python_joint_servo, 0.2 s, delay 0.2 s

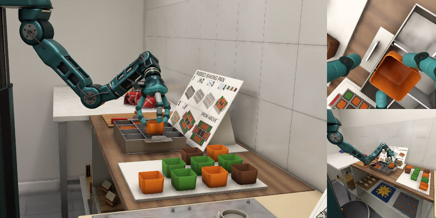R joints 14 38 93 -50 -94 -138, 553 -244 117, 6 -30 -95, -21 93 -31, 68, tips 0 -42 152, 37 21 153, -37 21 152. Torso joints 644. Base. Camera 498 -1560 424, 6 98 -20, 100 -6 2
arm.servo_j([0.240, 0.658, 1.630, -0.867, -1.638, -2.402])
arm.gripper.move(0.068)
arm.move_thumb(0.000, -0.042, 0.152)
arm.move_index(0.037, 0.021, 0.153)
arm.move_middle(-0.037, 0.021, 0.152)
torso.move(0.644)
base.move(0.000, 0.000, 0.000)

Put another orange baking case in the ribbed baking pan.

arm.servo_j([0.242, 0.608, 1.586, -0.863, -1.576, -2.331])
arm.gripper.move(0.065)
arm.move_thumb(0.000, -0.041, 0.153)
arm.move_index(0.034, 0.020, 0.152)
arm.move_middle(-0.035, 0.020, 0.152)
